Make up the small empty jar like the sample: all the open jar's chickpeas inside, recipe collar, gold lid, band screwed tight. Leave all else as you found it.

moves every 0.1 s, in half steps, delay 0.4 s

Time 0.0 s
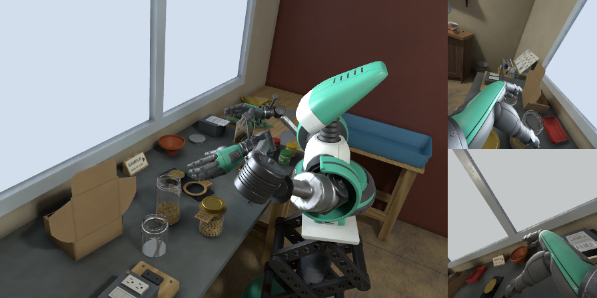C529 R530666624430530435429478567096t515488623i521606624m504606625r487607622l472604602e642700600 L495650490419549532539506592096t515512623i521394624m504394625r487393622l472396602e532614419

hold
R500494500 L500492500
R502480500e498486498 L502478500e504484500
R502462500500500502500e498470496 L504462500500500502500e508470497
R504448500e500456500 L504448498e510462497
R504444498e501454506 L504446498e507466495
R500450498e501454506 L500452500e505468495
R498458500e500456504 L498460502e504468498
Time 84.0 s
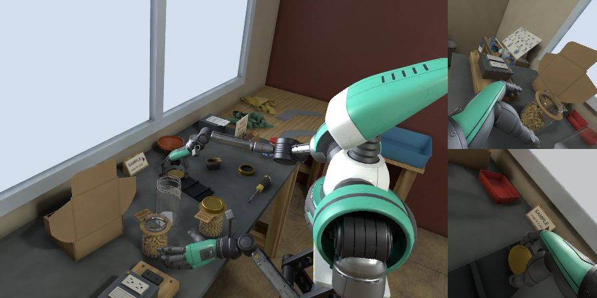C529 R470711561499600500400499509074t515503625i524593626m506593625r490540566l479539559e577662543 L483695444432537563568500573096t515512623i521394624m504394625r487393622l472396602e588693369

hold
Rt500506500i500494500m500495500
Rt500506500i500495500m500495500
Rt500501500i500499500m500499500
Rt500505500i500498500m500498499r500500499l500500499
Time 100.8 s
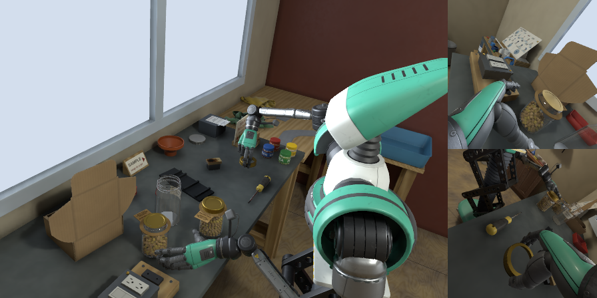C529 R548701588500600500477500403073t515503625i523590626m506591625r490543556l478542551e611631563 L483695444432538563568500573096t515529614i521379616m504380616r487382615l471389598e588693369

L494502503t500494505i500509507m500508506r500505505l502506507
L485504510t500488510i500512510m500513510r500511510l502511511
L472510519i500512510m500513510r500512510l502512511e465502514
L459516529t500491506i500511507m500511507r500512508l500505504e443502513
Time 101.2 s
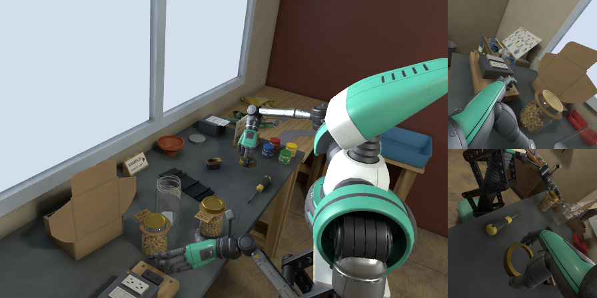C529 R548701588500600500477500403073t515503625i523590626m506591625r490543556l478542551e611631563 L483695444432538563568500573096t515536607i521371607m504370609r487370605l469377586e588693369

L453520532t501494503i500507504m500505503r500507504l500502501e435500516
L456520533t500495502m500503502r500504503e438498517
L463516530t500496502i500501501r500502501e448496518
L469516528t500497501i500505502m500504501
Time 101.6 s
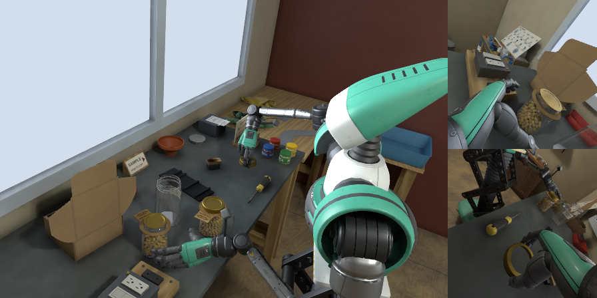C529 R548701588500600500477500403073t515503625i523590626m506591625r490543556l478542551e611631563 L479697447432537563568500573096t515526616i521383618m504383619r487381615l472390598e584693371

L476514523t500506497i500500501m500501500
L484508516t500500501i500499500
L491504509t500489503i500505501m500502501
Lt500499500i500500499m500499500
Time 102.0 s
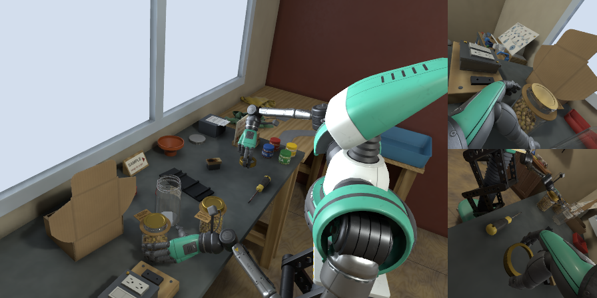C529 R548702588500600500477500403073t515503625i523590626m506591625r490543556l478542551e611631563 L470701454432537563568500574096t515519619i521388621m504387622r487387618l473393600e572693375

Lt500501499l499498498
Rt500517500m501491499 Lt500504499
hold
R497498492 Lt500495503i500503503m500505503r500505503l499506504
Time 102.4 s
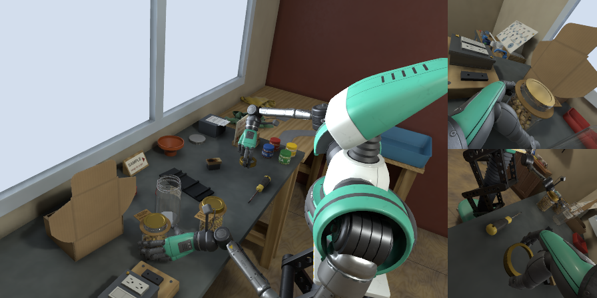C529 R548701588500600500477500403073t515503625i523590626m506591625r490543556l478542551e611631563 L467703457432538563568500573096t515514621i521392622m504390622r487387618l473393600e568693379

R490494481500498500500 Lt500490504i500509504m500511503r500510503l500510506
R477488462 Lt500488504i500513504m500512503r500511503l500510505
R463480442500496500500 Lt500489502i500513502m500510501r500510501l500509504
R451472423500496500500 Li500497499m500511500r500511500l500508503
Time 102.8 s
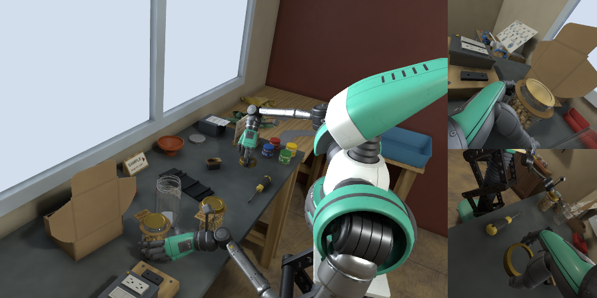C529 R548701588500600500477500403073t514503625i524590626m507591625r490543556l478542551e611631563 L467703457432538563568500573096t515518620i521389621m504388622r487388618l473394601e568693379

R441466408500496500500 Li500494498m500512500r500512500l500508502
R438462401498496500500 Lt500498500m500503500r500512500
R436458399498496502500 Lt500496500m500498500r500501500
R438456399500496500500 Lt500481502i500512503m500503500r500497500l500493498
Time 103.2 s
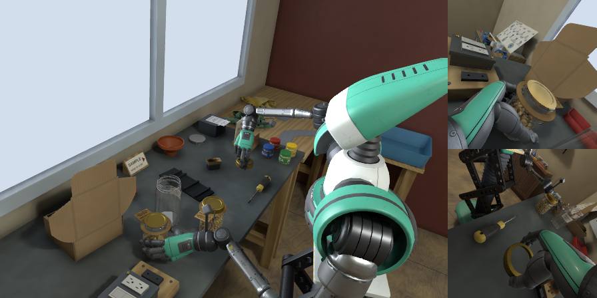C529 R542698578500600501479501402073t514503625i524590626m507591625r490543556l478542551e612630564 L467703456432538563568500574088t515505624i521402626m504402625r488401622l472407608e568692379

R438456399500494500500 Lt501465500i499521504m500509500r500498500
R436454399 Lt503453494i499526503m500514499r500506500
R436454399498496500500 Lt502456494m500516499r500509500
R436452399498496500500e434522486
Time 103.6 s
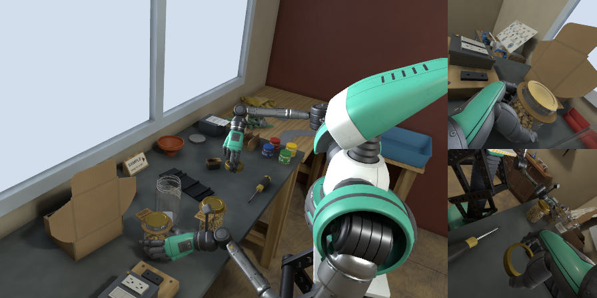C529 R529690557500600501482501402073t514503625i524590626m507591625r490543556l478542551e610631564 L467703457432538563568500573088t515503624i521395624m504405625r487409621l472413609e568693379

R438454399500496502500 Lm501516499r501509501
R438454401500496502500 Lr501507501
R438454401500494500500 Lr501508500
R436454399
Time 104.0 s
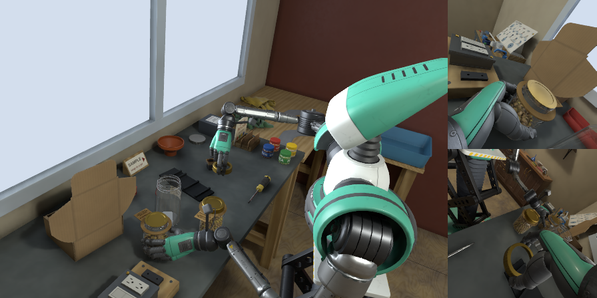C529 R515681536501600500486500401073t514503625i524590626m507591625r490543556l478542551e599637562 L467703457432538563568500573079t515498625i520404627m503405625r487407621l472406607e568693379

R436456399500496500500
R436458399500496502500e414490450
R436460397500496502500e415484443
R438462397500494502500e416480435
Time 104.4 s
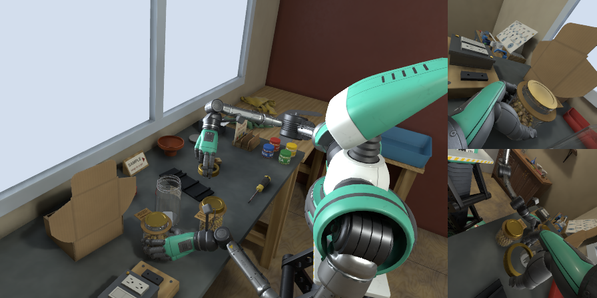C529 R502671515500600501489501401073t514503625i524590626m507591625r490543556l478542551e582641556 L467703457432538563568500573079t515499625i521404627m504405625r487407621l472406607e568692379

R438468397
R434472397498494502500
R433480395498494502500
R435494395500494502500
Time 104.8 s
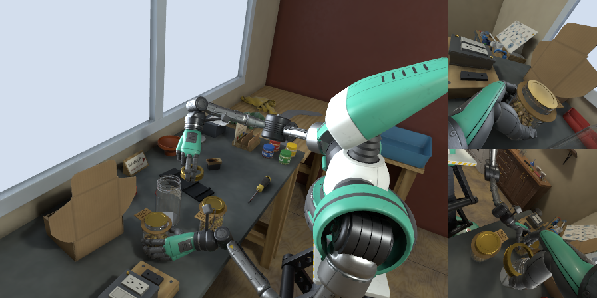C529 R488662493500600501492501400073t514503625i524590626m507591625r490543556l478542551e562640545 L467703457432538563568500573079t516499625i521405627m504405625r487408621l472406607e568692379

R438514401500492502500
R443532412500492502500t502517500m499491499 Lt500457494i500518502r500507501
R453544429500494502500
R466546452500494502500
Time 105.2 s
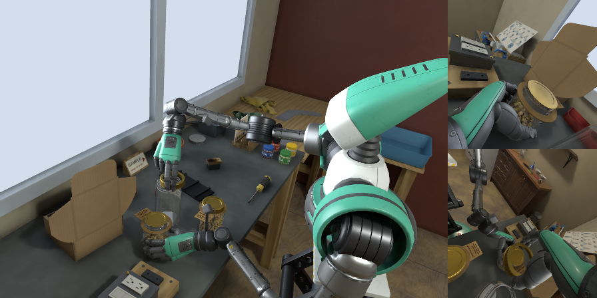C529 R474657471500600500496500400073t514503625i524590626m507591625r490543556l478542551e546635527 L467703457432538563568500574079t516499625i521405627m504405625r487408621l472406607e568693379

R479540472e493492455
R488526487e498494482
hold
R500502500
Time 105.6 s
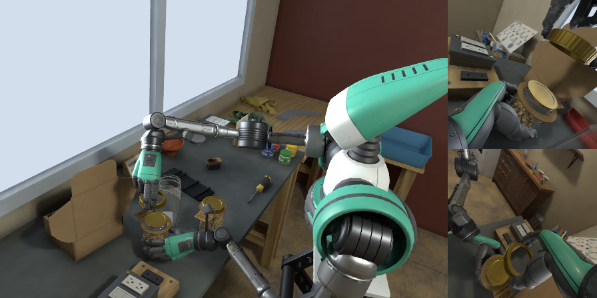C529 R463664453501600501502501400073t515503625i523590626m506591625r490543556l478542551e536630505 L467703457432538563568500573079t515499625i521404627m504405625r487407622l472406607e568693379

Rt499517500i500493500
hold
R502506504
R505512509504500496500
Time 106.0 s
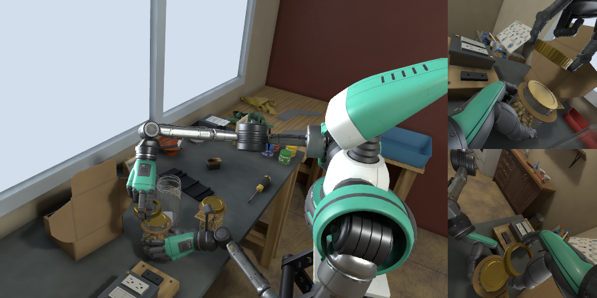C529 R461668450500600501503501400073t516503625i523590626m506591625r490543556l478542551e535628499 L467703457432538563568500573079t515499625i521404627m504405625r487407622l472406607e568693379

R508524519507500491500
R511534527513500488500e499494494
R513540529513500488500e498496496
R511536525511500489500e501496492
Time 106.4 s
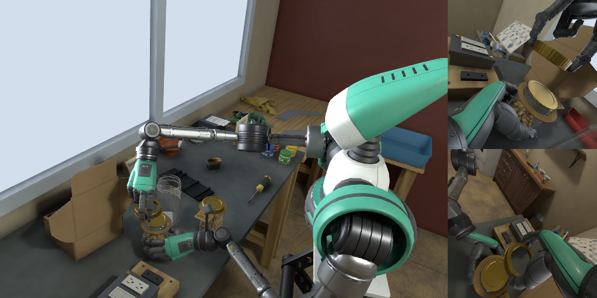C529 R462669451500600501503501400073t514503625i524590626m506591625r490543556l478542551e535629499 L467703457432538563568500573079t515499625i521404627m504405625r487407622l472406607e568693379

R510534517507500491500e499502492
R505526507e500504496
R502520502e500504502
R502516502
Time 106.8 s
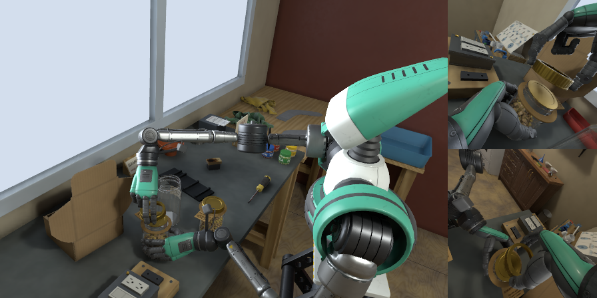C529 R464676457508599509503509400073t514503625i524590626m506591625r490543556l478542551e535629499 L467703457432538563568500573079t515499625i521404627m504405625r487407622l472406607e568692379

R502510504498500502500
R502506504496500504500
R504506504493500507500
R504506504489500511500 Lt499457494r501508500
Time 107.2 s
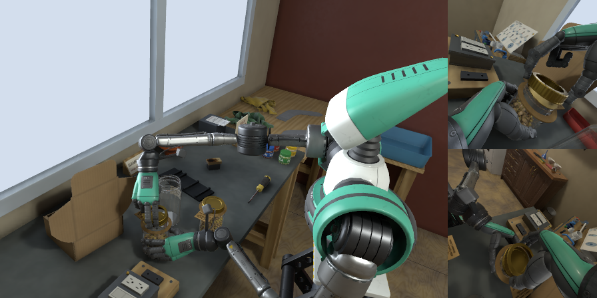C529 R465682458511599511504511401073t514503625i524590626m506591625r490543556l478542551e535629498 L467703457432538563568500573079t515499625i521404627m504405625r487407622l472406607e568692379

R504506504487500512500
R504506504489500509500
R502506502493500507500
R500506500496500504500t502517500
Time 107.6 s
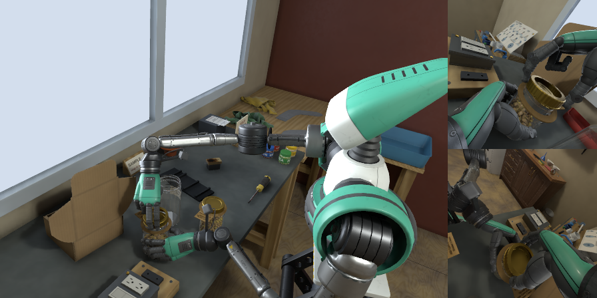C529 R466684459507599508504507400073t514503625i524590626m506591625r490543556l478542551e536632503 L467703457432538563568500573079t515499625i521404627m504405625r487407622l472406607e568693379

hold
hold
R500500500
hold
